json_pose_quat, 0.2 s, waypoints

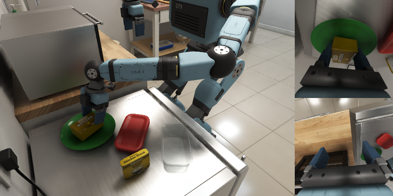R 505 81 1116, 0 0 -100, 0 100 0, 94. L 801 281 907, 29 11 -95, -35 94 0, 61. Camera 886 834 1376, -40 -69 -60, -85 52 -3
{"right": {"position": [0.505, 0.081, 1.116], "rotation": [0.000, 0.000, -1.000, 0.000], "gripper": 0.094}, "left": {"position": [0.801, 0.281, 0.907], "rotation": [0.156, -0.173, 0.972, 0.027], "gripper": 0.061}}

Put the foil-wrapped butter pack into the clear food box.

{"right": {"position": [0.505, 0.081, 1.117]}, "left": {"position": [0.800, 0.282, 0.941], "rotation": [0.156, -0.178, 0.971, 0.028], "gripper": 0.050}}
